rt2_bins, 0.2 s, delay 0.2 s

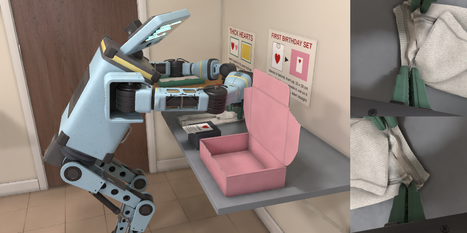R 637 -53 27, 0 17 -99, 100 0 -1, 2. L 630 50 26, 0 -26 -97, -100 0 1, 4. Base. Camera -31 -1507 672, 21 90 -37, 97 -24 -4

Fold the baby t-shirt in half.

0 122 127 136 128 120 128 255 122 129 136 127 121 128 252 128 128 128
